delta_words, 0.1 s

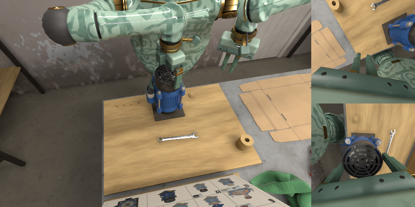R 40 440 450, 0 100 0, 44 0 -90, 110. L 257 419 463, 0 100 0, -88 0 47, 16. Base. Camera 1483, -2 81 59, 100 2 0

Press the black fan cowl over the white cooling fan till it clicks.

R left 2 up 28 tipaway 0 L right 0 B500500500
